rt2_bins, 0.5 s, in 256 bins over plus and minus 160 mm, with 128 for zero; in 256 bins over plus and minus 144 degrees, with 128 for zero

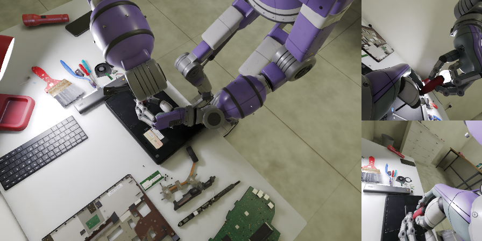R 436 -10 155, 3 2 -100, -58 -81 -3, 14, tips 15 32 123, 24 61 125, 6 61 125, -10 41 57. L 439 -14 106, 21 -98 -2, -98 -21 -5, 10, tips 16 -30 125, 22 -55 126, 4 -55 125, -10 -35 99. Base. Camera 655 340 788, -35 -30 -89, -76 65 8

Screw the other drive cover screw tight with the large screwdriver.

0 126 127 128 129 130 73 255 128 128 128 128 128 128 128 129 129 128 129 128 128 128 128 128 128 128 229 128 128 128 127 126 128 128 128 128 128 128 128 128 128 128
